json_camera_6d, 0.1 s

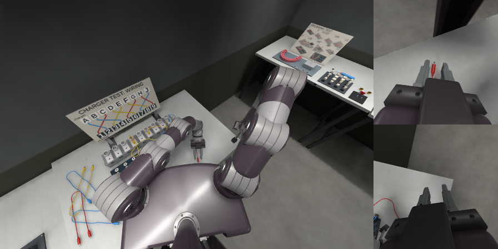R 345 31 835, 23 10 97, 88 40 -25, 32. L 78 223 870, 4 98 20, -100 5 -2, 32. Base. Camera 910, 0 -53 -85
{"right": {"position": [0.345, 0.031, 0.835], "rotation": [0.415, -0.910, 0.000, 0.882, 0.402, -0.247], "gripper": 0.032}, "left": {"position": [0.078, 0.223, 0.870], "rotation": [0.031, 0.202, -0.979, -0.999, 0.048, -0.022], "gripper": 0.032}, "base": [0.000, 0.000, 0.000]}

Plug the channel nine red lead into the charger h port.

{"right": {"position": [0.346, 0.030, 0.836], "rotation": [0.415, -0.910, 0.000, 0.881, 0.402, -0.247], "gripper": 0.032}, "left": {"position": [0.079, 0.226, 0.876], "rotation": [0.038, 0.209, -0.977, -0.998, 0.055, -0.027], "gripper": 0.032}, "base": [0.000, 0.000, 0.000]}
